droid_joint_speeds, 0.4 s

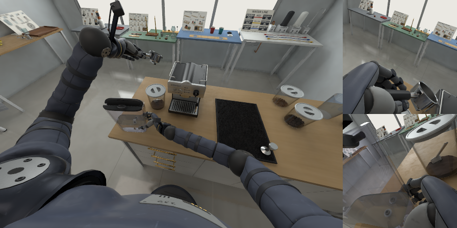R joints 44 0 -86 73 -6 -17 128, 457 287 76, -18 89 -42, 98 20 0, 72, tips 15 3 124, 21 90 125, 4 89 125, -13 87 122, -27 86 109. L joints 49 50 -20 121 38 -89 98, 593 274 410, 57 -50 -65, -68 -73 -3, 9, tips 14 -37 126, 23 -66 125, 4 -57 122, -12 -75 122, -27 -77 109. Torso joints 844. Base. Head 14 52. Camera 124 19 648, 60 15 -79, 25 -97 0

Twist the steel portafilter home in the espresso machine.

[0.00, 0.00, 0.00, 0.00, 0.00, 0.00, 0.00, 0.00, 0.000, -0.035, -0.003, 0.000, 0.029, 0.000, 0.000, 0.036, 0.000, 0.000, 0.043, 0.000, 0.000, 0.040, -0.015, 0.00, 0.00, 0.00, 0.00, 0.00, 0.00, 0.00, 1.00, 0.000, 0.000, 0.000, 0.000, 0.000, 0.000, 0.000, 0.000, 0.000, 0.000, 0.000, 0.000, 0.000, 0.000, 0.000, 0.000, 0.000, 0.000, 0.000, 0.00, 0.00]
